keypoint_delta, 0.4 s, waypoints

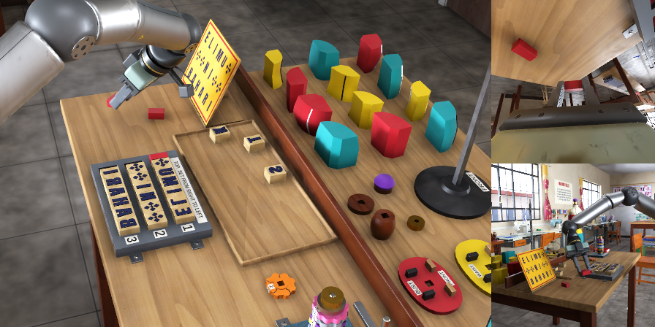R -223 781 1195, -58 80 16, -39 -11 -91, 35. Base. Camera 1643, 3 62 78, 100 -5 0

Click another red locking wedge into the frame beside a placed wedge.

R483482489545532411565532480 B500500500
